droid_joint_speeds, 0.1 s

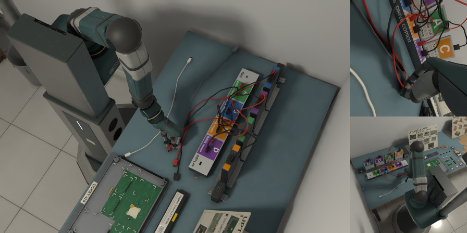R joints 108 48 138 -50 -36, -73 -389 15, -40 -9 -91, 18 -98 1, 0, tips 15 36 124, 16 55 125, 6 45 63. Torso joints 686. Base. Camera -520 -782 1431, 35 28 -89, 49 -87 -7

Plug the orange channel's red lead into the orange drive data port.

[-0.06, 0.20, 0.08, -0.60, -0.59, 1.00, 0.000, 0.000, 0.000, 0.000, 0.000, 0.000, 0.000, 0.000, 0.013, 0.000, 0.000, 0.000, 0.00]
